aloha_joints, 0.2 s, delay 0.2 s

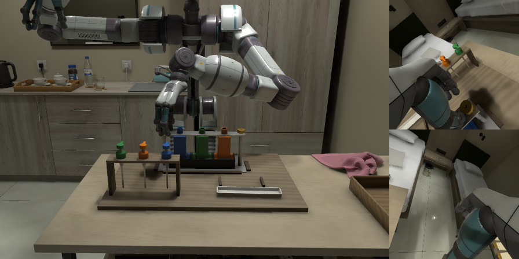R joints 110 88 -52 121 -102 99 -128, 529 -509 523, 0 0 -100, 91 -42 0, 119, tips 21 -14 152, 30 130 154, 6 130 155. L joints 78 24 -64 113 32 -91 55, 673 -72 171, 0 1 -100, -96 26 0, 38, tips 23 -26 154, 33 -85 155, 9 -85 154. Torso joints 485. Base. Camera 1794 48 535, -95 -2 -31, -2 100 0
[1.368, 0.421, -1.110, 1.967, 0.564, -1.583, 0.961, 0.32, 0.023, -0.026, 0.154, 0.033, -0.085, 0.155, 0.009, -0.085, 0.154, 1.918, 1.540, -0.903, 2.116, -1.788, 1.734, -2.238, 1.00, 0.021, -0.014, 0.152, 0.030, 0.130, 0.154, 0.006, 0.130, 0.155, 0.485, 0.000, 0.000, 0.000]

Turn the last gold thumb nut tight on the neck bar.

[1.398, 0.347, -1.131, 1.879, 0.551, -1.575, 0.967, 0.32, 0.028, -0.029, 0.154, 0.033, -0.085, 0.155, 0.009, -0.086, 0.154, 1.918, 1.545, -0.903, 2.114, -1.786, 1.730, -2.242, 1.00, 0.021, -0.014, 0.152, 0.030, 0.130, 0.154, 0.006, 0.130, 0.155, 0.485, 0.001, 0.001, 0.002]
